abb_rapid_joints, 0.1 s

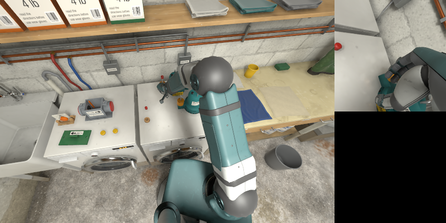R joints -36 42 103 -6 -23, 560 359 180, 22 -13 -97, 59 81 3, 36, tips 15 21 124, 21 73 125, 4 73 125. Torso joints 792. Base. Head 15 58. Camera 7 191 879, 51 14 -85, 26 -97 0
MoveAbsJ [-35.6,42.3,102.7,-6.1,-23.0], vmax, fine, tool0;
g_MoveTo 36.5;
Set_thumb [15.5,21.2,124.4];
Set_index [20.9,72.5,125.4];
Set_middle [4.0,72.9,125.4];
Set_torso [791.6];
Set_base [0.0,0.0,0.0];
Set_head [15.0,58.0];

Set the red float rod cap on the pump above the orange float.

MoveAbsJ [-39.8,47.8,97.0,-4.5,-14.0], vmax, fine, tool0;
g_MoveTo 36.6;
Set_thumb [15.5,20.2,124.4];
Set_index [21.0,72.3,125.4];
Set_middle [4.0,72.6,125.5];
Set_base [-0.1,0.0,0.0];
Set_head [14.9,57.9];
